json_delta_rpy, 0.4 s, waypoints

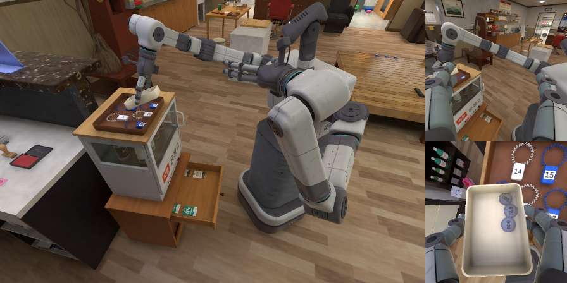R 776 -160 1125, 39 9 -91, -32 -92 -23, 84, tips 0 -53 146, 12 49 146, -12 49 147. L 484 137 1311, -5 -99 -12, -100 5 -2, 126, tips 0 75 145, 12 -74 147, -12 -74 147. Camera 807 577 1526, -31 -66 -69, -91 42 0

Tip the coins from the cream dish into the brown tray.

{"right": {"position": {"x": 6.2, "y": -0.2, "z": -5.0}, "rotation": {"roll": 2.8, "pitch": 2.5, "yaw": -3.5}, "grip": 0.55, "thumb": {"thumb_x": 0.0, "thumb_y": 22.6, "thumb_z": -1.1}, "index": {"index_x": 0.0, "index_y": -17.9, "index_z": -1.0}, "middle": {"middle_x": 0.0, "middle_y": -18.7, "middle_z": -1.1}}, "left": {"position": {"x": 0.0, "y": 0.1, "z": 0.0}, "rotation": {"roll": 0.0, "pitch": -0.1, "yaw": 0.0}}}
